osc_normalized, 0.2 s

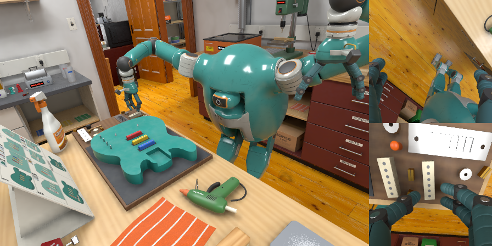R 286 -466 925, -2 -2 -100, -9 -100 2, 29, tips 0 -24 145, 12 23 147, -12 22 147. L 287 380 1134, 0 1 -100, 50 -87 0, 126, tips 0 75 145, 12 -74 147, -12 -74 147. Base. Camera 959 438 1397, -67 -57 -48, -60 79 -11

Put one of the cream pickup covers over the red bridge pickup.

[0.004, 0.004, -0.051, 0.000, 0.000, 0.000, 0.54, 0.000, 0.000, 0.000, 0.000, 0.000, 0.000, 0.000, 0.000, 0.000, 0.000, 0.000, 0.000, 0.000, 0.000, 0.000, -1.00, 0.000, 0.000, 0.000, 0.000, 0.000, 0.000, 0.000, 0.000, 0.000, 0.000, 0.000, 0.000]
